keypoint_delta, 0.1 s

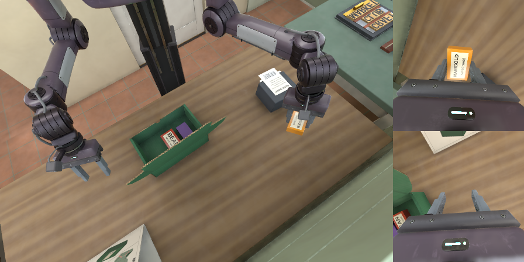R -375 591 131, 10 90 -42, -97 0 -23, 60. L 276 600 292, 13 98 -15, -87 18 46, 48. Base. Camera 732, -9 91 41, 100 9 0

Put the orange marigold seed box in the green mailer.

R500500500500500500500500500 L448501532502498481502500505 B500500500
